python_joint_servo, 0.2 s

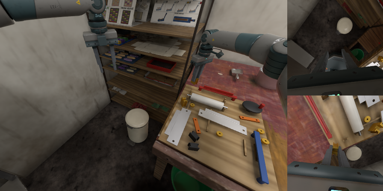R joints 103 30 -114 53 -71 84 -5, 781 -348 85, -1 -1 -100, -41 91 0, 21. L joints 120 29 -109 85 -64 89 73, 652 176 235, 0 0 -100, 37 -93 0, 53. Torso joints 605. Base. Head 0 42. Camera 141 -1 516, 74 0 -67, 0 -100 0
right.servo_j([1.802, 0.524, -1.990, 0.924, -1.235, 1.460, -0.087])
right.gripper.move(0.021)
left.servo_j([2.096, 0.508, -1.901, 1.479, -1.114, 1.559, 1.277])
left.gripper.move(0.053)
torso.move(0.605)
base.move(0.000, 0.000, 0.000)
head.move(-0.001, 0.732)

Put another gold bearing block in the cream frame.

right.servo_j([1.912, 0.562, -1.973, 1.004, -1.220, 1.553, -0.045])
right.gripper.move(0.000)
left.servo_j([2.097, 0.508, -1.900, 1.481, -1.114, 1.559, 1.278])
head.move(-0.003, 0.732)
